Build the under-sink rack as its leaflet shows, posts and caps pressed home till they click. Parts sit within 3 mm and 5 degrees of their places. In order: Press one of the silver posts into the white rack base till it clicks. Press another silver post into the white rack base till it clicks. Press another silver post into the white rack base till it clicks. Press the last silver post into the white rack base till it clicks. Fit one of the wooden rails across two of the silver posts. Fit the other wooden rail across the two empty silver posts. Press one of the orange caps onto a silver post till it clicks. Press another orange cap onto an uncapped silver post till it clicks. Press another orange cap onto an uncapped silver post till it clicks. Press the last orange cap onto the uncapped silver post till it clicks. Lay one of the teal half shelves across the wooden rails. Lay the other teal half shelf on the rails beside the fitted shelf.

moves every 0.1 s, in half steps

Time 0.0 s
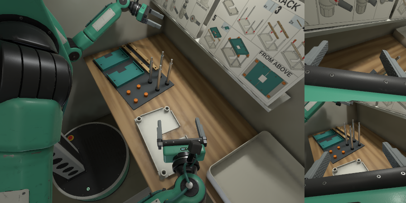C557 R527625315502522597599488500110e442619222 L525633468593530477480487403110e404657435

R496498502 L496498502
R496492502 L496492502
R498478501e502482499 L498478501e503482501
R497462499e502464499 L498462501e502464499
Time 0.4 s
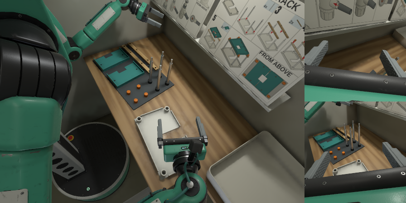C557 R527622316502522597599488500110e442617222 L525630468593530477480487403110e404655435

R496454500e502454499 L497454499e500454500
R496458502e501458502 L496460500e497456499
R496470502e501470502 L496472502e499468498
hold
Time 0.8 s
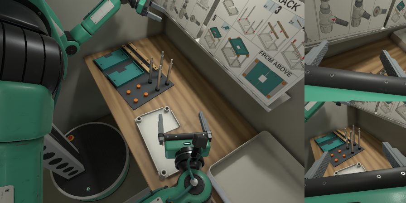C557 R527615315502522597599488500110e442609222 L525623468593530477480487403110e404647435

hold
hold
hold
hold
R500504496502508499500 L487482480501500506500
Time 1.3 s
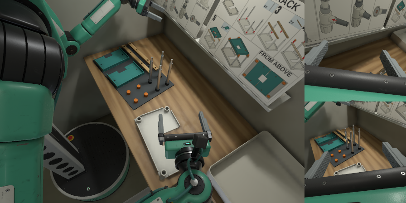C557 R527615315502522597599488500110e442609222 L525624468593530477480487403110e404647435

R504512489504518500500 L474466457503500512500
R504522485505528502500 L466450437504498514500
R504528485507534501500 L462436429506496515500
R500532491508536503500 L470416441510494509500e548498461
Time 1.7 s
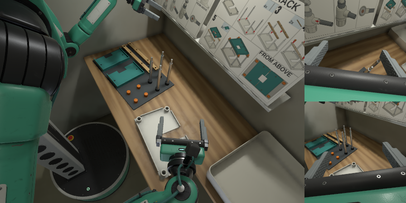C557 R528620313520519596598489482110e431612226 L519614456590539480483488402110e404647432

R495536502506536504500 L477402462513494505500e586490436
R480538524507536506500 L479400481516494502500e600482439
R463536545507534506500 L477412493521496502500e575480478
R447528563505526507500 L466454491519494505500e527494497
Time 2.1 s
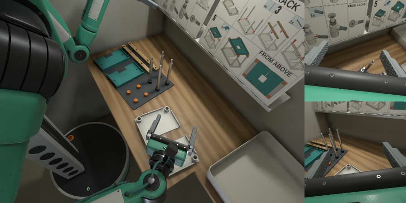C557 R525628317543515589590495457110e415616235 L515595451589543489488499401110e420645423

R440518572501518508500 L459492487514492507500e487504495
R447510563501510506500 L470508487507494506500
R459506546504506509500
R479506527514506527500
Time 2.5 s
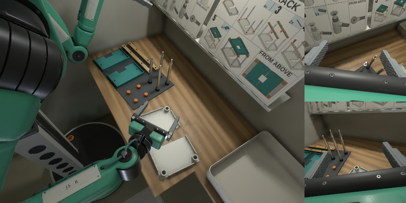C557 R514631330550516585586500449110e406615240 L509594449588547496492506401110e418645422

R493502510527508547500
R498498501541512567500
R496498500549516581500e529472457
R496498500552516589500
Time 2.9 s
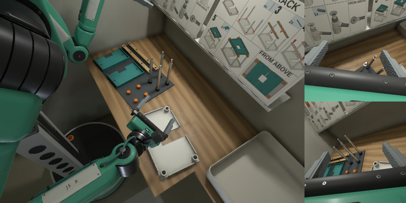C557 R514631331551517585570550449110e409612234 L509595449588547495492506401110e418645422

R497498499553516590500
R498498501553518590500
R499498503555518590500 L498500501
R496498502555518591500
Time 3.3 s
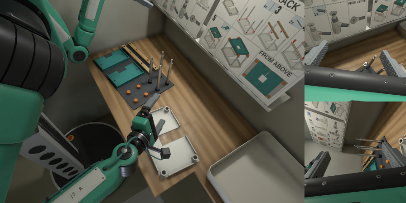C557 R514631331551517585514595473110e418605224 L510595448588547495492506401110e418645422

R496496502555516591500
R496496502553516590500
R498498501553518590500
R498498501553518590500
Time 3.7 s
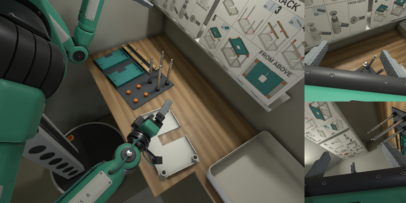C557 R514631331551517585450585513110e426599218 L509595448588547495492506401110e418645422

R496498502555516590500
R496496502554516588500
R496498502552516589500
R496498502553516590500
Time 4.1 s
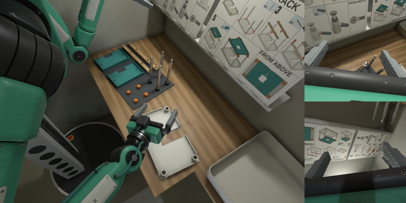C557 R514631331551517585415527545110e430596215 L509595448588547495492506401110e418645422

R498498501553516590500
R497498499555518590500
R497498499555518590500
R496498502555516590500
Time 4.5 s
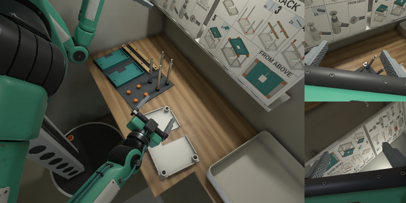C557 R514631331551517584429452552110e433593214 L510595448588547495492506401110e418645422

R496496502553516590500
R498498501553516590500
R498498501554516588500
R498498501554516588500
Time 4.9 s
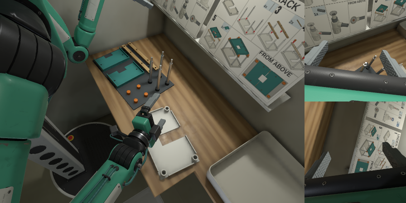C557 R514631331550517585484405528110e437591212 L510595448588547495492506401110e418645422

R496498502552516589500
R496498502552516589500e515492495
R498498501550516585500
R498496501542514571500
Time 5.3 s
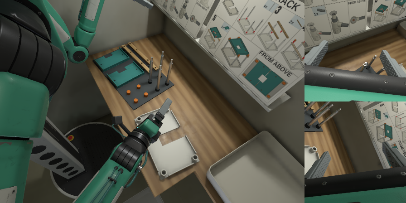C557 R514631331550517585540409494110e441589211 L510595448588547495492506401110e418645422

R498498501532510554500
R496498502519506529500
hold
R496498502500500500500
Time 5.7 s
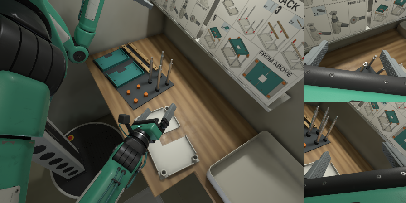C557 R514631331551517585566430474110e443587210 L510595448588547495492506401110e418645422

hold
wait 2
R496496500
L494498501
hold
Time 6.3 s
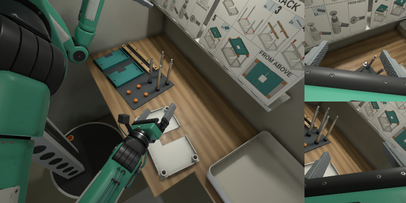C557 R514631331550517585566430475110e443587210 L509595448588547495492506401110e418645422

R496498502
hold
hold
B499504502
B496516506
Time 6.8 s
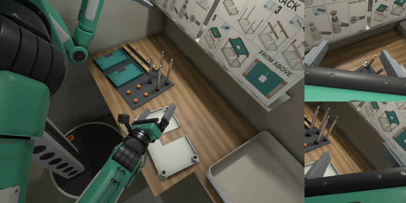C557 R514631331550517585566430475110e443587210 L509595449588547495492506401110e417645422

B493531511
B491541514
B490542515
B492533512
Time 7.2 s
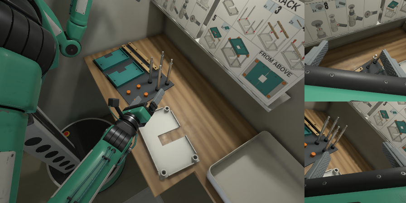C557 R503631348547517587567429477110e437588224 L494595465588547498495505400110e404645434

L505498491 B496517506
hold
hold
hold
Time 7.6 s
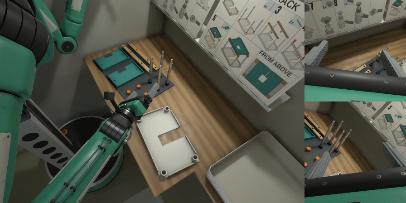C557 R501632351546517587568430478110e437587227 L492595468588547499496506400110e401645437

hold
hold
hold
hold
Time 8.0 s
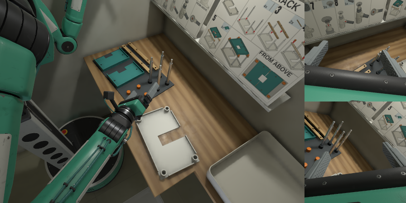C557 R500631352546517587567429478110e436587227 L490595469588547499496506400110e401645437

hold
hold
hold
R500512515499504507495
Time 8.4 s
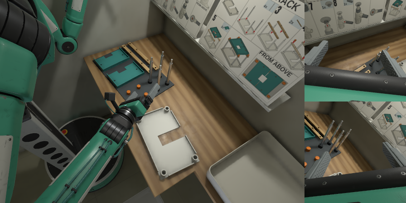C557 R501631351546517587567430478110e437587227 L491595468588547499496506400110e401645437

R507528530498508516485
R515542544500512524500
R516552552500514530491
R518556556499514533500
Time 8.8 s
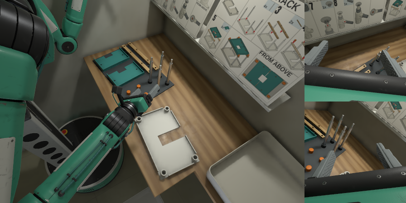C557 R504640359550525583576441472086e425608239 L491595468588547500496506400110e401645437

R517556558497514534491
R517558558497514534500e445606629
R516558556498516536491e462588626
R516558556498516536500e473574623
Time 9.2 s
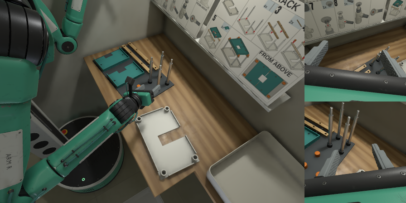C557 R508652372550538578585461465068e413631265 L491595468588547500496506400110e401645437

R516558556499514533491e480564624
R516556556499514533500e488554621
R514556557499516533491e496544615
R514556557499516533500e503536610
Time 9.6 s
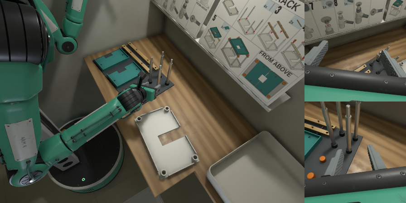C557 R511664384547550573588482455050e411642290 L491595468588547500496506400110e401645437

R513554553498514531495
R510542543499512527500
R507532532498508521500
R505516515499504512500
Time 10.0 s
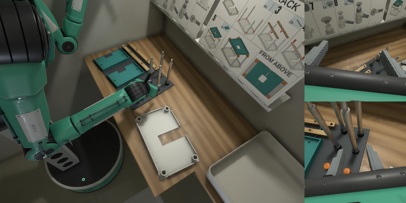C557 R514674394542559568586499448045e412647308 L491595469588547499496506400110e401645437

hold
hold
hold
hold
